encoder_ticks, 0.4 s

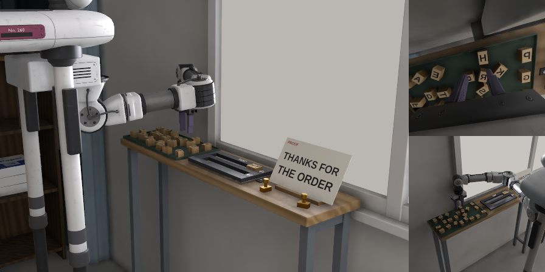R joints 20 96 -88 88 95 -92 69, 755 230 65, 0 0 -100, -2 -100 0, 42. Torso joints 684. Base. Camera -407 -1441 564, 58 77 -25, 80 -60 0
2278,3135,1048,3051,3133,997,2834,42,684,0,0,2048

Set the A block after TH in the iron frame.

2103,3129,1042,2886,3121,995,2607,42,685,0,0,2048
